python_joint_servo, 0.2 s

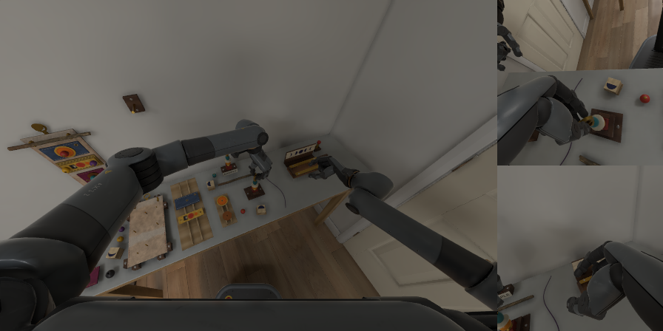R joints -7 65 -24 116 34 -18 80, 549 -261 199, 26 68 -68, 95 -29 7, 21, tips 16 20 123, 26 72 125, 6 44 75, -13 40 66. L joints 67 23 -71 72 89 -70 -59, 566 -32 145, 12 25 -96, 40 87 27, 6, tips 16 -36 123, 25 -59 124, 6 -57 124, -14 -43 56. Torso joints 759. Base. Head 0 50. Camera 127 0 729, 64 0 -77, 0 -100 0
right.servo_j([-0.115, 1.140, -0.411, 2.022, 0.589, -0.309, 1.394])
right.gripper.move(0.021)
right.move_thumb(0.016, 0.020, 0.123)
right.move_index(0.026, 0.072, 0.125)
right.move_middle(0.006, 0.044, 0.075)
right.move_ring(-0.013, 0.040, 0.066)
left.servo_j([1.170, 0.407, -1.245, 1.261, 1.561, -1.223, -1.022])
left.gripper.move(0.006)
left.move_thumb(0.016, -0.036, 0.123)
left.move_index(0.025, -0.059, 0.124)
left.move_middle(0.006, -0.057, 0.124)
left.move_ring(-0.014, -0.043, 0.056)
torso.move(0.759)
base.move(0.000, 0.000, 0.000)
head.move(0.001, 0.871)

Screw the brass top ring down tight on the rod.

right.servo_j([-0.117, 1.142, -0.408, 2.026, 0.589, -0.312, 1.396])
right.move_middle(0.006, 0.044, 0.074)
right.move_ring(-0.013, 0.040, 0.067)
left.servo_j([1.163, 0.490, -1.279, 1.392, 1.465, -1.104, -0.584])
left.gripper.move(0.019)
left.move_thumb(0.016, -0.028, 0.123)
left.move_index(0.026, -0.065, 0.125)
left.move_middle(0.006, -0.066, 0.124)
left.move_ring(-0.014, -0.042, 0.061)
torso.move(0.758)
head.move(0.002, 0.868)
